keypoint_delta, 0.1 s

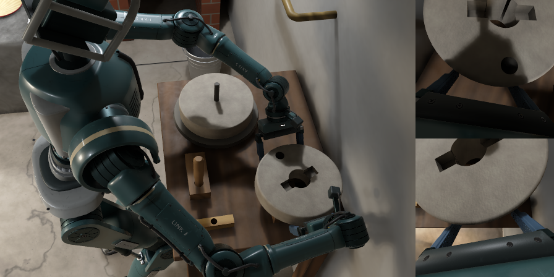R 293 1091 509, -17 85 49, 95 1 31, 110. L 228 1092 724, 14 85 -50, -95 -1 -30, 110. Base. Camera 1148, 1 81 58, 100 -1 0

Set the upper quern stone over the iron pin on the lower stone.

R489458524498493513498491512 L489454495511494490503490487 B500500500
